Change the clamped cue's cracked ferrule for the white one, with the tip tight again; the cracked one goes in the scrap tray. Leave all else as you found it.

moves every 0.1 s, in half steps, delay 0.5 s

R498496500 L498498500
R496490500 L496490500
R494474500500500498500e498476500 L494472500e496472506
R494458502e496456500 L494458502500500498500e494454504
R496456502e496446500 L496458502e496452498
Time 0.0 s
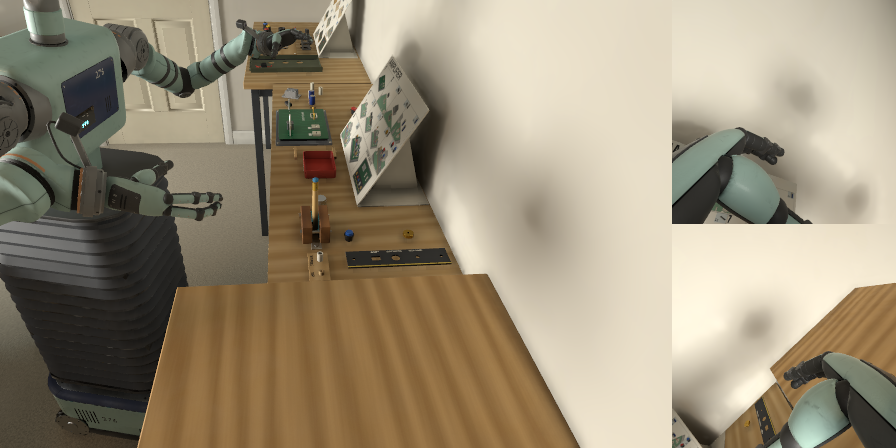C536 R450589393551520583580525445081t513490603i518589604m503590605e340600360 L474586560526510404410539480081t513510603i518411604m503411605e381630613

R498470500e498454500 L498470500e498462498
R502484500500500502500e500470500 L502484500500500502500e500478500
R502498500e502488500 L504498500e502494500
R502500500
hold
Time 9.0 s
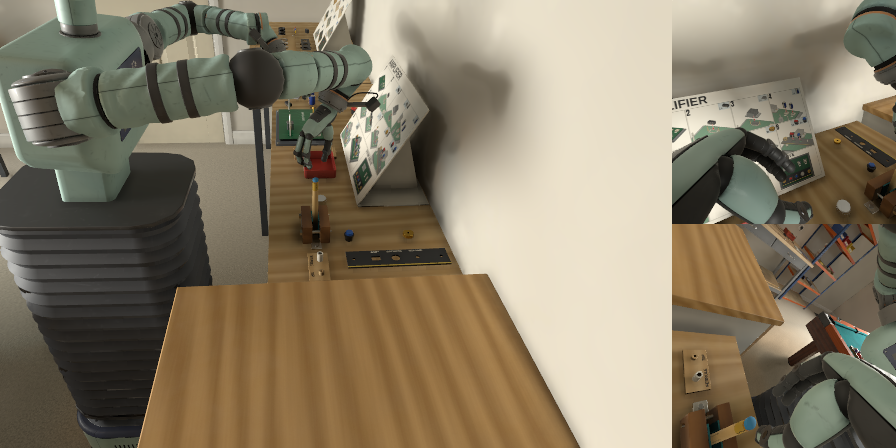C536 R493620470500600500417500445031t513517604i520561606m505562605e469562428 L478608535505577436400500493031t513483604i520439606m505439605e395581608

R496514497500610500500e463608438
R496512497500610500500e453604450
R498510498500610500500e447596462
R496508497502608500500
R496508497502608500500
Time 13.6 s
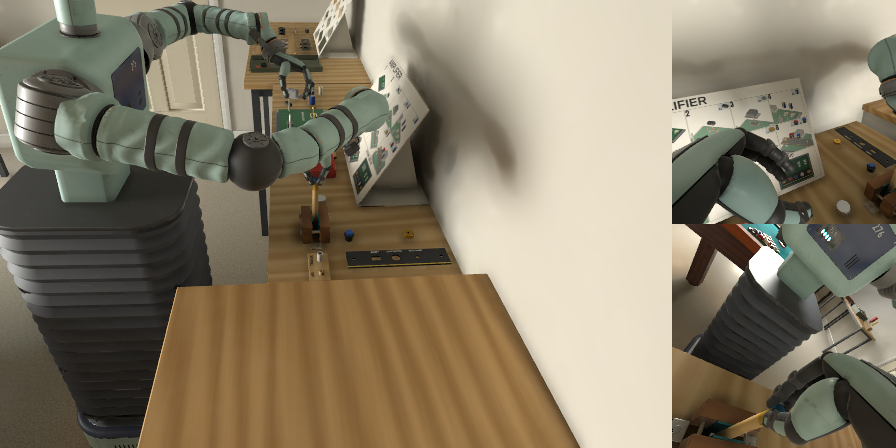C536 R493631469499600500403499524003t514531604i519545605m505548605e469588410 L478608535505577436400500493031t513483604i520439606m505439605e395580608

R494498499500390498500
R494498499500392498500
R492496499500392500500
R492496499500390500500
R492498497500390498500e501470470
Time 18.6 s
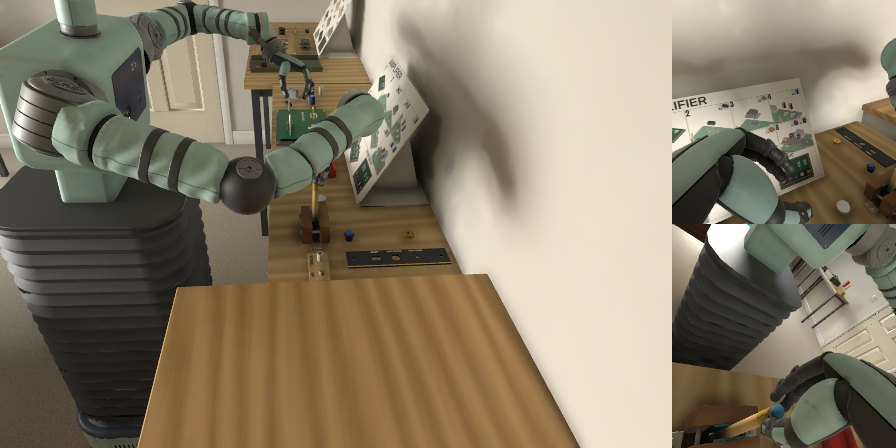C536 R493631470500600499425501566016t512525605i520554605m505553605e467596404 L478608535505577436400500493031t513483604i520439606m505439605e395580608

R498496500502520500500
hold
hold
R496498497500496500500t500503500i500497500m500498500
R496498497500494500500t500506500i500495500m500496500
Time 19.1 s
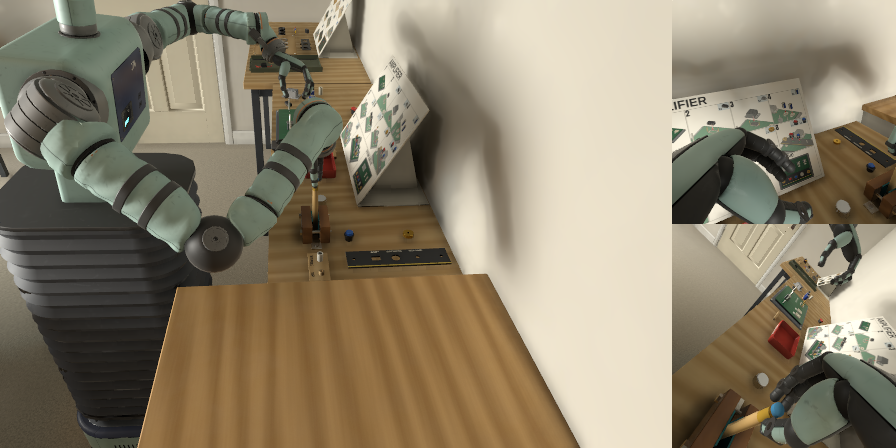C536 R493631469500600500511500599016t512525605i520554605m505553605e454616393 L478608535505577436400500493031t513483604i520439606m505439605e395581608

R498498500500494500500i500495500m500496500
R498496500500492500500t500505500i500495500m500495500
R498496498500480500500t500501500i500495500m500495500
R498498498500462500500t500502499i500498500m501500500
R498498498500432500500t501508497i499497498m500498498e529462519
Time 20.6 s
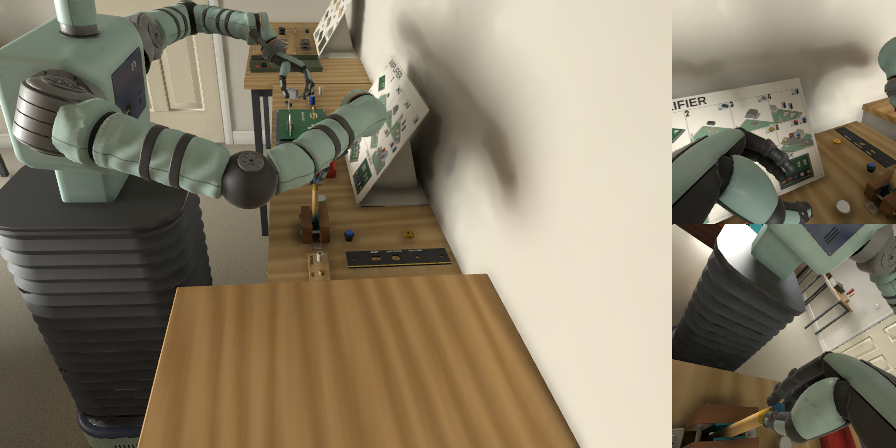C536 R493631469500600500410500544004t514531604i520547605m504548605e468593405 L478608535505577436400500493031t513483604i520439606m505439605e395580608

R494496499498392500500
R494496497500392498500t498514494
R494496497500392498500
R494498497498392500500
R495498495500392500500
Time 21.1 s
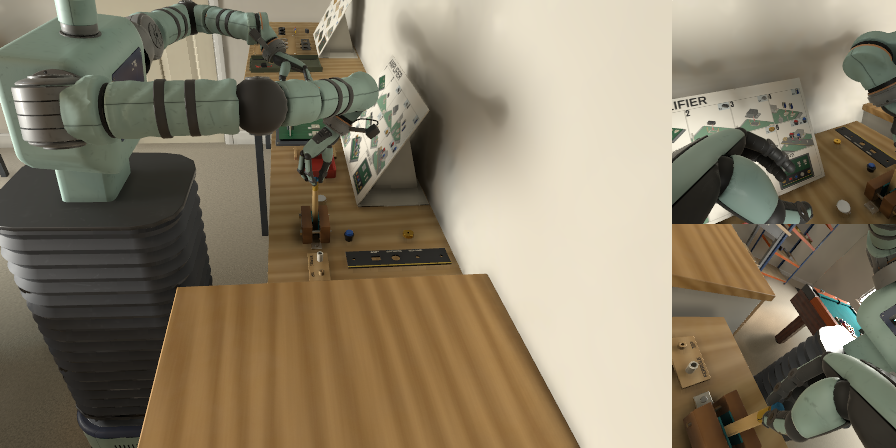C536 R493631470500600501416500446004t514531605i520547605m504548605e470572427 L478608535505577436400500493031t513483604i520439606m505439605e395580608

R495496495500392500500e501472466
R495496495500392500500
R497496495502392500500
R497496495502394500500
R497496495502392498500t497515495
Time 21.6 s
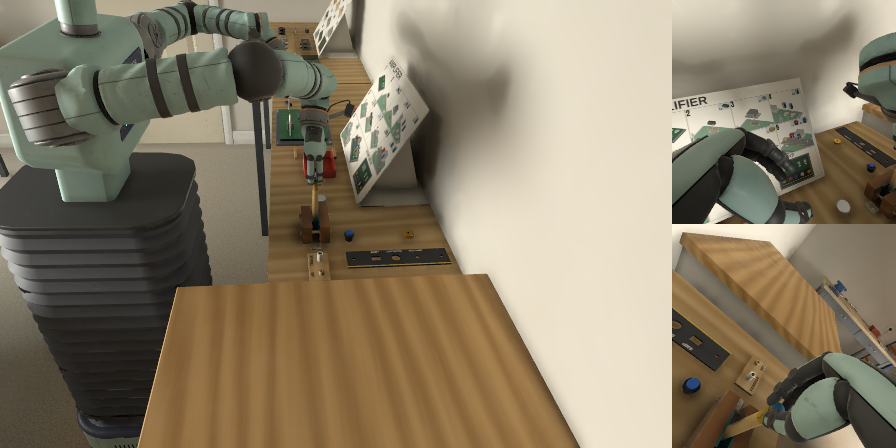C536 R493631470500600500502500400004t514531604i520547605m504548605e468560431 L478608535505577436400500493031t513483604i520439606m505439605e395580608

R497496495502392498500
R497498495502392500500
R497498495502392502500
R497496495502392500500
R498496498502400500500
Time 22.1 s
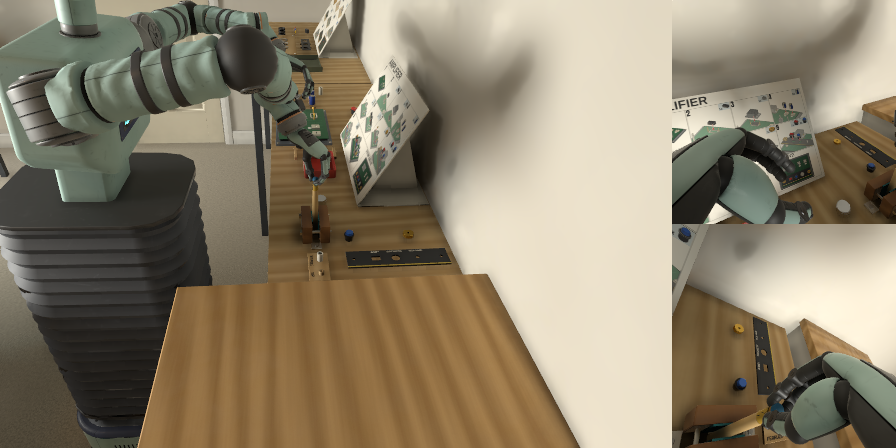C536 R493631470500600499587500450004t514530604i520547605m504547605e468552418 L478608535505577436400500493031t513483604i520439606m505439605e395581608

R498496498502438500500
R498496498504478499500
Ri498492497m501495497
hold
hold
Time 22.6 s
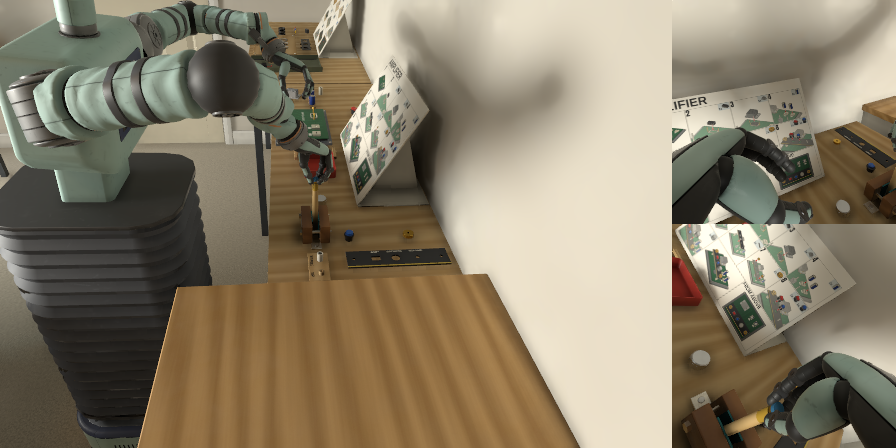C536 R493631470500600499588501548004t512531605i521548605m504547605e465551395 L478608535505577436400500493031t513483604i520439606m505439605e395581608

hold
Rt499513495m500495498
R498496500500506500500t499506498i499497499m500498499
R498498500500514500500t500499500i500501500m499500500
R498498500502524500500m500501500
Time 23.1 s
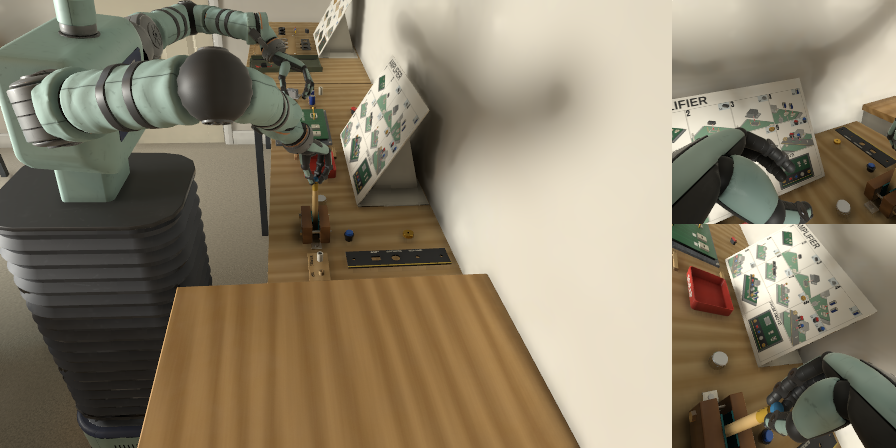C536 R493631469500600500578500563004t512531605i521548605m505548605e463551390 L478608535505577436400500493031t513483604i520439606m505439605e395581608

R498498500502538500500t500499500i500502500m500502500
R496498499500566500500t500499500i500502500m500503500
R496498499500594500500t500498500i500503500m500504500
R498496502500604500500t500496500i499504500
R498496502500606500500
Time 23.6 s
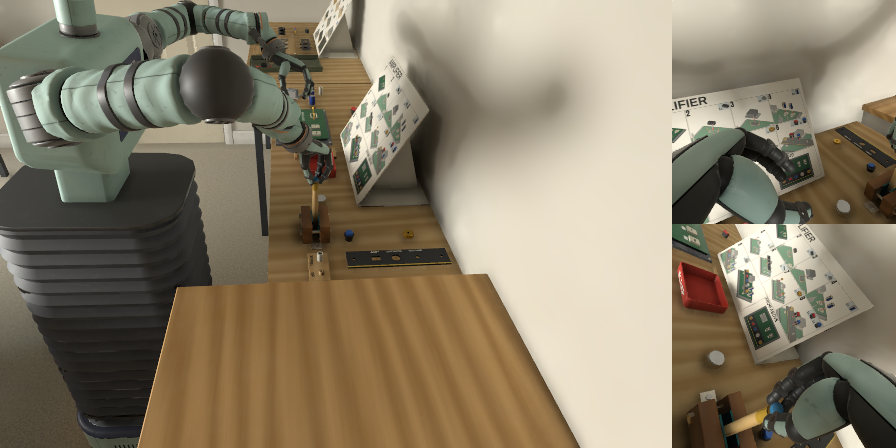C536 R493631469500600499582500557007t512529605i521549605m505549605e464551391 L478608535505577436400500493031t513483604i520439606m505439605e395581608

R496498501500608498500
R496498499498608498500t500500499
R498496500498606500500
R498496500500606500500i500499500e503534561
R498498500500606500500
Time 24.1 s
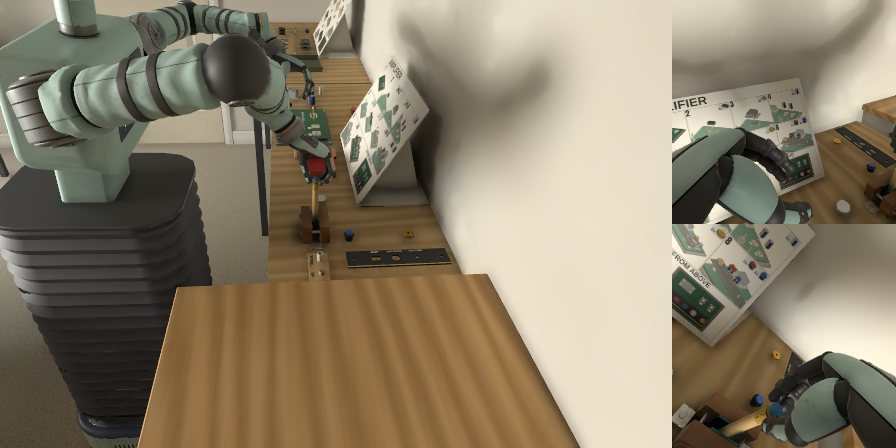C536 R493631470499600500599501484014t512526605i521553605m505553605e467551405 L478608535505577436400500493031t513483604i520439606m505439605e395581608

R496500497500606500500
R496498497500604500500
R498498498500604500500
R498498498500604500500
R498498498500606498500e507552491
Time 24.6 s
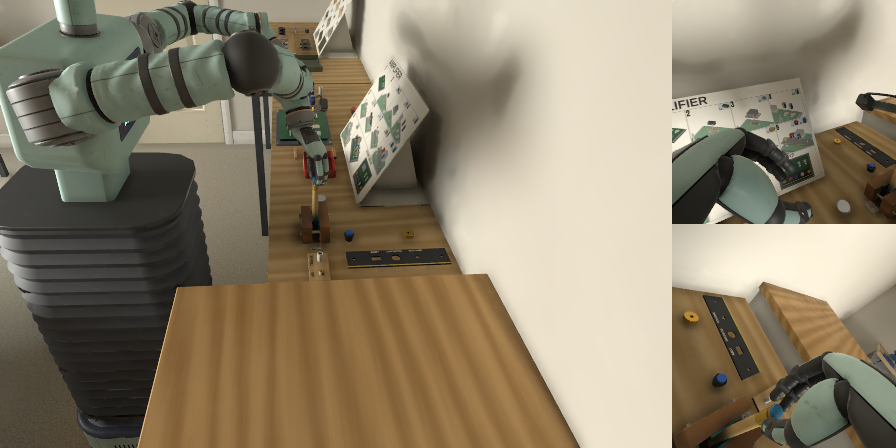C536 R493631470500600500536500407016t512525604i520554606m505553605e468555425 L478608535505577436400500493031t513483604i520439606m505439605e395581608

R499498496500606498500
R499498494500604500500
R499498496500606500500
R497498495500606500500
R497498495500606500500
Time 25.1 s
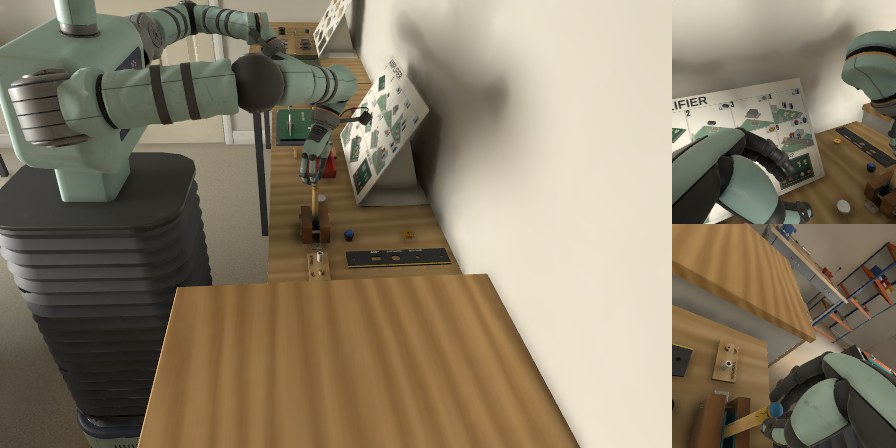C536 R493631470500600500439500421015t512525604i520553605m505553605e469565432 L478608535505577436400500493031t513483604i520439606m505439605e395581608

R499498496500606498500e482590422
R498498498500606498500
R496498497502606500500
R496496497502608500500
R496496497500608500500e452584458
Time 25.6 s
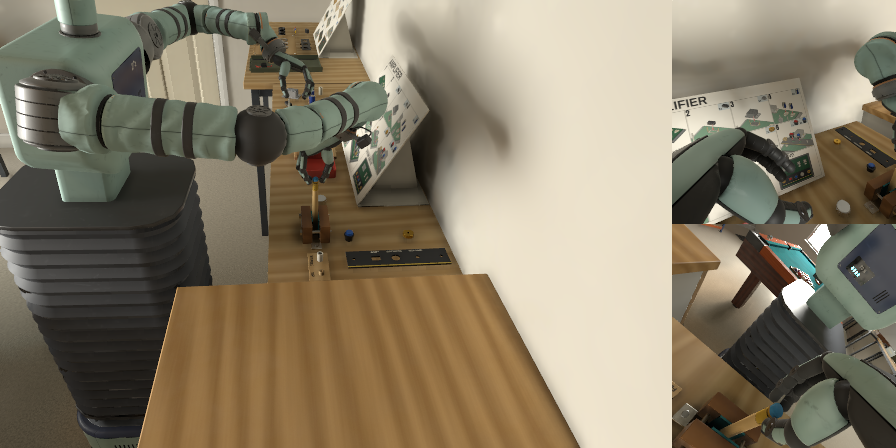C536 R493631470500600499401500511015t512525604i520553605m505553605e471581418 L478608535505577436400500493031t513483604i520439606m505439605e395580608

R496498497500606500500
R498498500502598500500
R498496500502562500500
hold
hold
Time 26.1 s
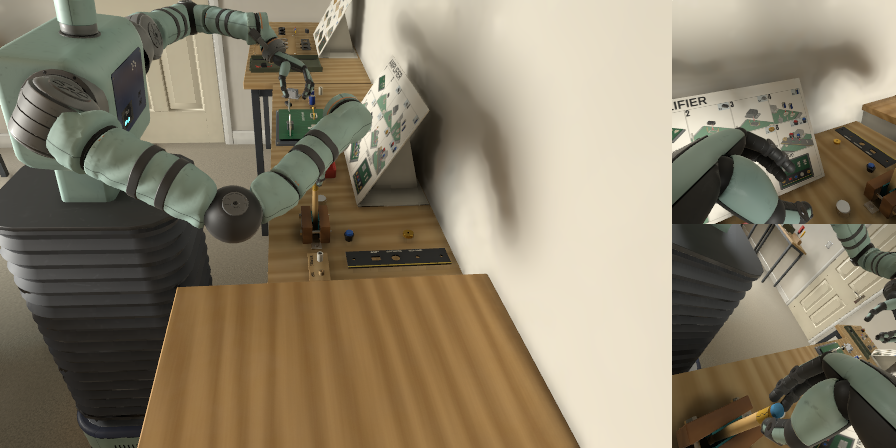C536 R493631469501600499458501591015t512525604i520553605m505553605e462605398 L478608535505577436400500493031t513483604i520439606m505439605e395580608

hold
hold
R496496499502496500500t501501500i500497500m500498500
R496496499500494500500t501504500i500494500m500495500
R496498497500494500500
